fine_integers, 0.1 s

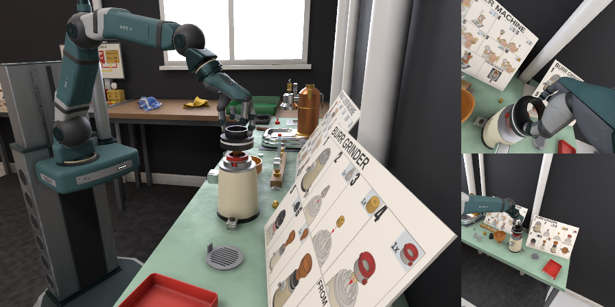R 665 124 1031, 0 0 -100, 98 18 0, 32, tips 15 16 124, 15 83 125, 6 44 67. Base. Camera 1123 -459 1225, -60 73 -33, 78 63 -2
66454,12422,103055,-20162,-24068,12,3207,1489,1622,12424,1527,8271,12549,610,4387,6718,0,0,0

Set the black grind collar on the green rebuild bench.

65852,8952,105244,-20785,-23532,14,1742,1597,3266,12128,1627,6714,12414,610,4387,6418,-3,0,0
